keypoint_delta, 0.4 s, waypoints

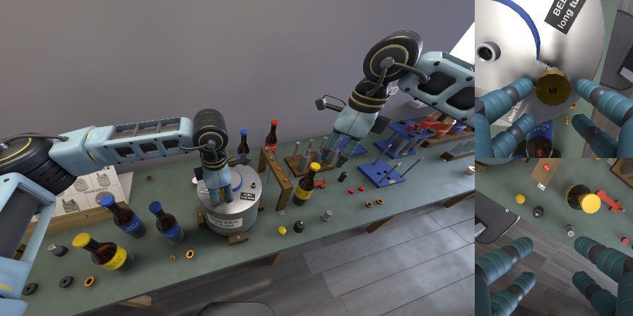R 253 299 312, 0 100 0, 65 0 76, 35, tips 18 -26 131, 19 26 131, -19 26 131, -19 -26 131. L -53 416 267, 0 100 0, 35 0 -94, 36, tips 18 26 131, 19 -26 132, -19 -25 131, -19 25 131. Base. Head 0 45. Camera 1370, 0 71 70, 100 0 0

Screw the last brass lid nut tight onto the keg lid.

R500500500503500504497500497t500500500i500499499m500500500r500500500 L514501488530500546468500456t500500500i500499500m500500500r500499500
